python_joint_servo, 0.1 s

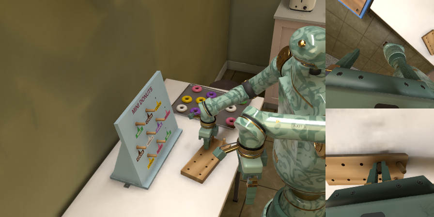R joints 28 35 -40 112 88 -130 116, 395 -214 39, 0 -1 -100, -39 -92 1, 11. L joints 11 133 6 113 164 -99 51, 359 386 434, 0 0 -100, 0 -100 0, 110. Torso joints 325. Base. Camera 567 1164 1279, 1 -80 -60, -100 1 -4
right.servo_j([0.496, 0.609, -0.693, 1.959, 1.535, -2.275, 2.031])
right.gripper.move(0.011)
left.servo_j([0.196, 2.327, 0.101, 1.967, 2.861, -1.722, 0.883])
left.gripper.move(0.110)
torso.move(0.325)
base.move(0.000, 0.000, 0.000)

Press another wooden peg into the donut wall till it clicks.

right.gripper.move(0.000)
